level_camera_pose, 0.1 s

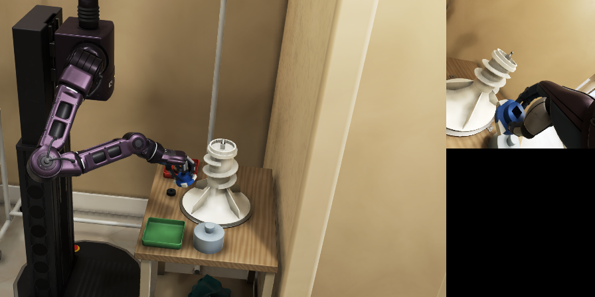R -31 998 1559, 37 93 9, 90 -38 22, 31, tips 12 18 104, 20 62 105, 5 60 105, -8 36 47, -18 35 43. Base. Camera 1208, 5 50 87, 100 -10 0
R492750640537593509590462522031t500500500i500500500m500500500r500500500l500500500 B500500500

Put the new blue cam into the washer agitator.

R498738645539591511587459527016t502518496i499490498m500493498r500500499
